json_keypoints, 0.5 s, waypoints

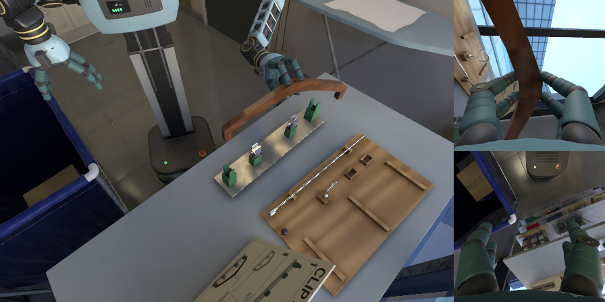R 435 -182 274, 0 0 -100, 0 100 0, 112, tips 19 -66 131, 19 66 131, -19 66 131, -19 -66 131. L 593 375 250, 98 14 12, -12 -1 99, 29, tips 19 23 130, 19 -23 130, -19 -23 130, -19 23 130. Base. Camera 1029 89 682, -55 12 -83, 27 96 -4
{"right": {"points": [435.3, -182.0, 394.2, 435.1, -248.0, 274.3, 435.2, -116.3, 274.1], "thumb": [18.6, -65.8, 131.2], "index": [18.6, 65.7, 131.2], "middle": [-18.6, 65.7, 131.2], "ring": [-18.6, -65.7, 131.2]}, "left": {"points": [475.3, 358.3, 235.6, 590.3, 374.4, 274.8, 596.3, 375.0, 225.7], "thumb": [18.9, 22.7, 129.8], "index": [18.6, -23.0, 130.5], "middle": [-18.6, -22.8, 130.3], "ring": [-18.6, 22.7, 130.1]}, "base": [0.0, 0.0, 0.000]}

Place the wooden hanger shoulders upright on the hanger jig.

{"right": {"points": [435.8, -183.0, 393.9, 435.4, -249.0, 274.0, 435.4, -117.3, 273.8]}, "left": {"points": [502.2, 287.9, 215.0, 608.1, 336.1, 248.9, 612.5, 338.1, 214.8], "thumb": [18.3, -1.6, 120.6], "index": [19.6, 17.0, 106.5], "middle": [-17.6, 16.2, 107.3], "ring": [-17.6, -14.3, 110.1]}}
